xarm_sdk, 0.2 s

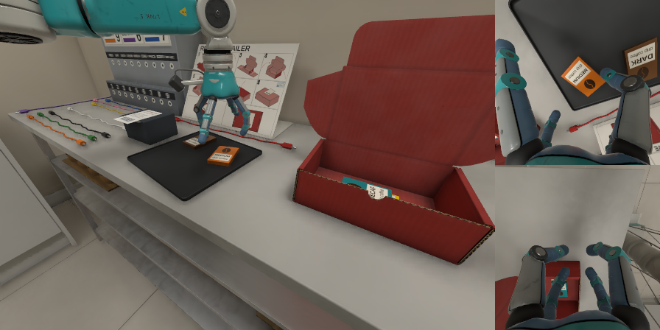R 439 -219 943, 0 0 -100, -71 71 0, 40, tips 0 -26 123, 26 0 123, 0 27 123, -26 0 123. L 492 324 890, 0 0 -100, -24 97 0, 87, tips 0 51 123, 96 0 109, 0 -50 123, -95 0 110. Base. Head 31 32. Camera 153 47 1055, 73 44 -52, 52 -85 0
right.set_servo_cartesian([439.4, -219.1, 942.7, -179.8, 0.0, -135.0])
right.set_gripper_position(268)
right.move_thumb(0.0, -26.4, 123.1)
right.move_index(26.4, 0.0, 123.4)
right.move_middle(0.0, 26.8, 123.4)
right.move_ring(-26.5, 0.0, 123.1)
left.set_servo_cartesian([492.1, 323.5, 889.6, 180.0, -0.1, -166.3])
left.set_gripper_position(589)
left.move_thumb(0.0, 50.8, 122.9)
left.move_index(96.0, 0.0, 108.7)
left.move_middle(0.0, -49.9, 122.7)
left.move_ring(-94.6, 0.0, 110.0)
base.move(0.0, 0.0, 0.0)
head.move(31.5, 31.6)

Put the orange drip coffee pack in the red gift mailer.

right.set_servo_cartesian([439.4, -219.1, 942.6, -179.8, 0.0, -135.0])
right.set_gripper_position(269)
right.move_index(26.5, 0.0, 123.3)
right.move_middle(0.0, 26.7, 123.5)
right.move_ring(-26.1, 0.0, 122.9)
left.set_servo_cartesian([494.5, 332.7, 867.1, 179.8, 0.3, -162.3])
left.set_gripper_position(594)
left.move_thumb(0.0, 51.0, 122.8)
left.move_index(96.2, 0.0, 108.5)
left.move_middle(0.0, -50.9, 122.5)
left.move_ring(-96.4, 0.0, 108.3)
head.move(31.3, 31.6)
